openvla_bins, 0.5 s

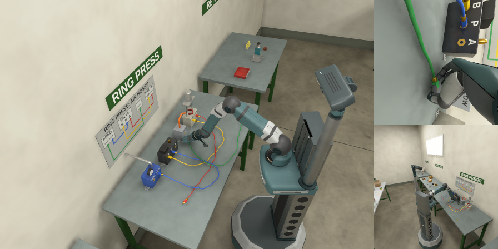R 7 112 1998, -2 7 100, -97 24 -4, 4, tips 18 33 107, 19 59 107, 6 44 70. Base. Camera 1473, -7 -72 -70

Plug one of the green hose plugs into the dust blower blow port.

128 128 128 128 128 128 0 128 129 127 128 128 128 128 128 125 128 128 128
